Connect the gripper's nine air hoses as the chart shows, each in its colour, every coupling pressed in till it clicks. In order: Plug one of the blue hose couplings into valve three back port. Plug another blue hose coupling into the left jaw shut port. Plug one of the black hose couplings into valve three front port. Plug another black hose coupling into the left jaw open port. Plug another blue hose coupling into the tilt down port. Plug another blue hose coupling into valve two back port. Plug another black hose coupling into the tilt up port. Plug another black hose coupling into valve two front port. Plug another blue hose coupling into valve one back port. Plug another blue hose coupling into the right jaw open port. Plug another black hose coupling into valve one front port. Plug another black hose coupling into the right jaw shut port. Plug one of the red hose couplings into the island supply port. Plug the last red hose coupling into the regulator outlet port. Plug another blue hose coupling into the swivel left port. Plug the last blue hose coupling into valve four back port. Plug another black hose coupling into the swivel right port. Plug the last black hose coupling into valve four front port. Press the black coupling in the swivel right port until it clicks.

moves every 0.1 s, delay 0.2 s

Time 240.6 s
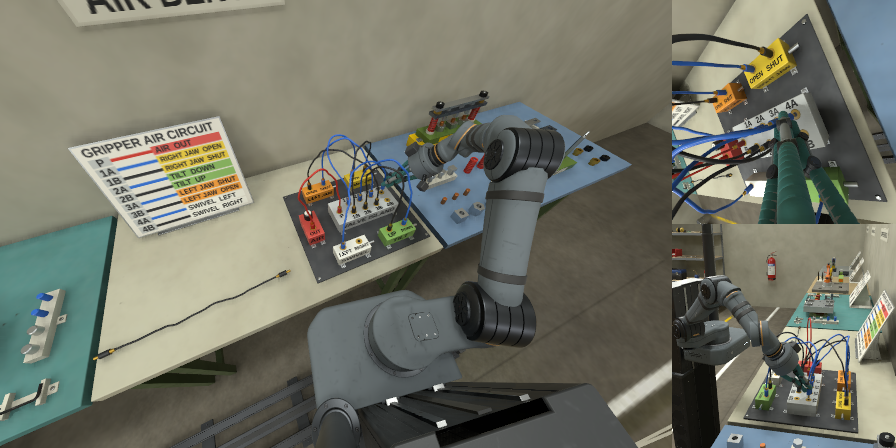C555 R549650397445579526572529563011e583565326 E487555

R500507500
R500507500
R500506500
hold
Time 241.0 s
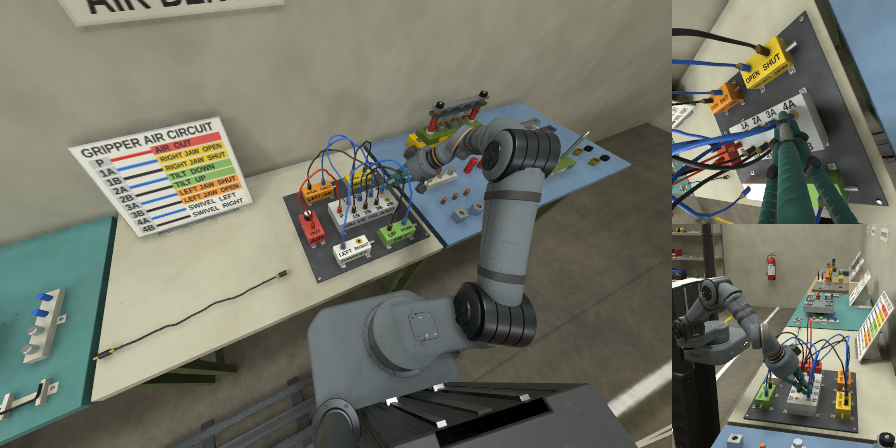C555 R549653397445580526572529564011e583566327 E487555

hold
hold
R499505500500500500500
R499508500500500501500
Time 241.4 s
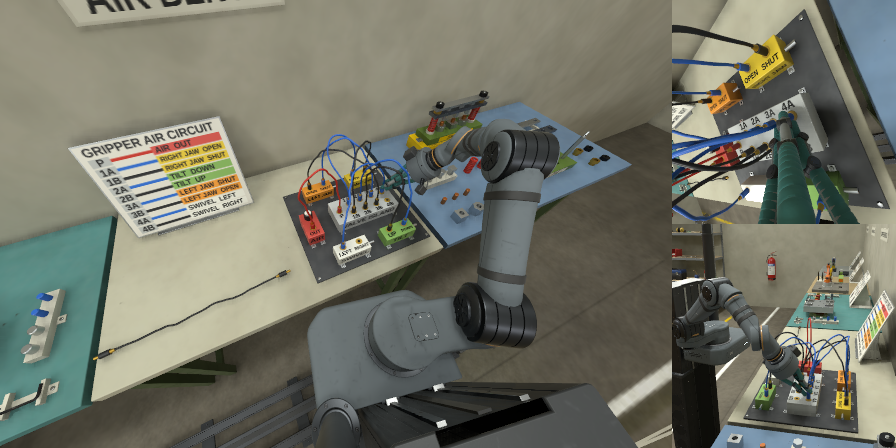C555 R549654397445579526572529564011e583567327 E487555

R498512501
R498514501
hold
hold
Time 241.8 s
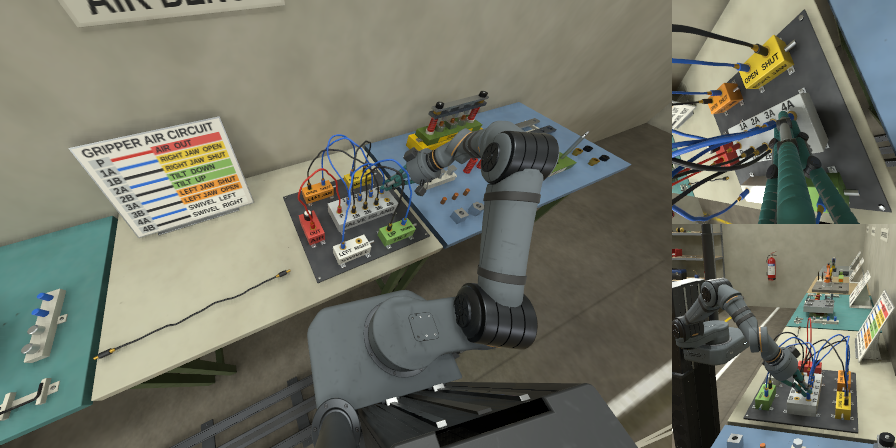C555 R549655398444578527571529564011e583568328 E487555

R499505499
R500501499
R500499499
R500498499500500500500
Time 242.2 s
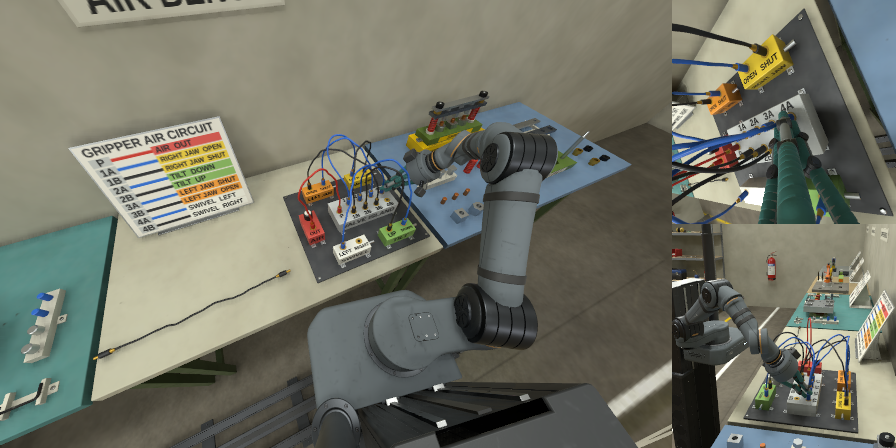C555 R549656398444578527572529564011e583568328 E487555

R500497499
hold
hold
R500497499500499501514
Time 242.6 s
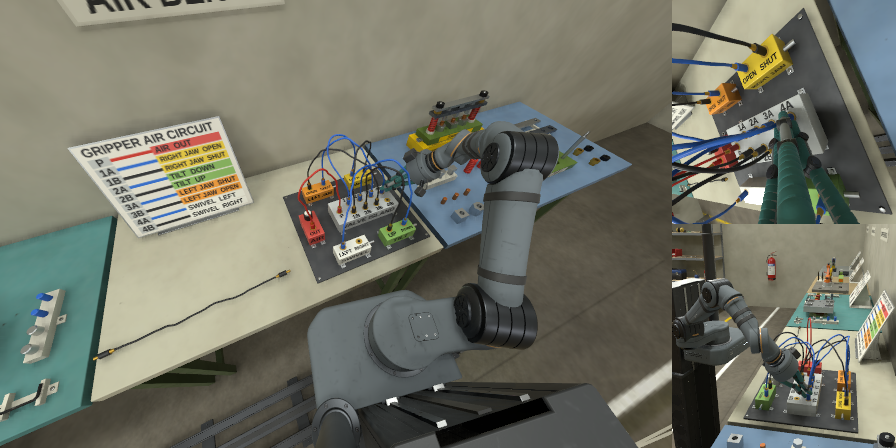C555 R549656397445579527572529563011e583567327 E487555

hold
hold
R500501500
hold
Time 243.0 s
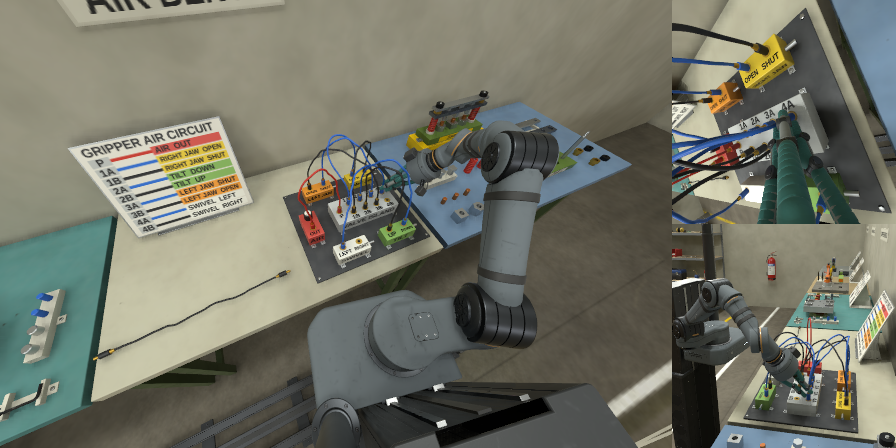C555 R549655397444578526571529564019e583567328 E487555

hold
R502497499500500499500
R505493497
R511486495500499497500
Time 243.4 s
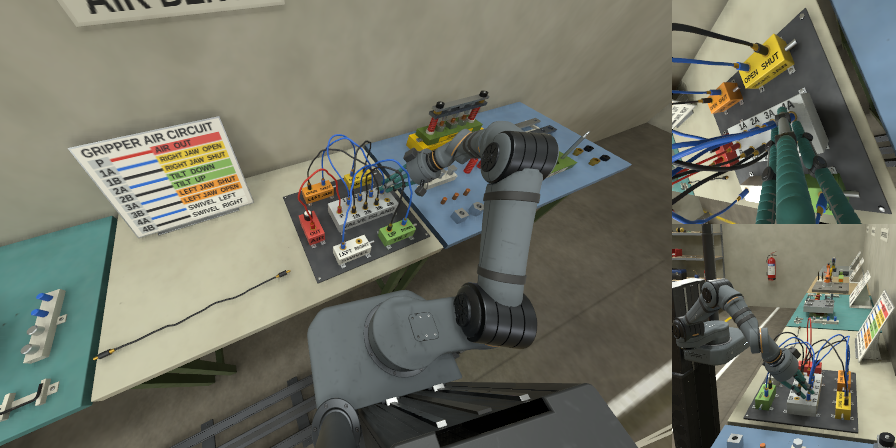C555 R549655397444578526571529564025e583568328 E487555

R517479492500498495500
R521471490500497494500
R525467489500497493500
R526465489500496493500
